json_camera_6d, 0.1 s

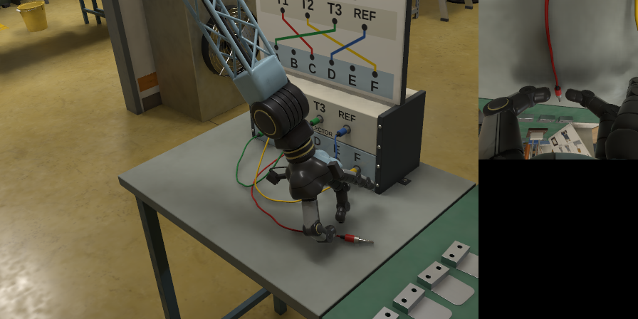R 199 137 1093, 45 82 35, 51 -56 65, 25, tips 0 -25 158, 30 125 157, 0 23 160, -30 125 157. Camera 735, -10 -85 -52
{"arm": {"position": [0.199, 0.137, 1.093], "rotation": [-0.733, 0.109, 0.671, 0.513, -0.559, 0.651], "gripper": 0.025, "thumb": [0.000, -0.025, 0.158], "index": [0.030, 0.125, 0.157], "middle": [0.000, 0.023, 0.160], "ring": [-0.030, 0.125, 0.157]}}

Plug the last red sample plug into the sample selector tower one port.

{"arm": {"position": [0.202, 0.139, 1.093], "rotation": [-0.733, 0.109, 0.671, 0.513, -0.560, 0.651], "gripper": 0.025, "thumb": [0.000, -0.025, 0.158], "index": [0.030, 0.125, 0.157], "middle": [0.000, 0.022, 0.160], "ring": [-0.030, 0.125, 0.157]}}
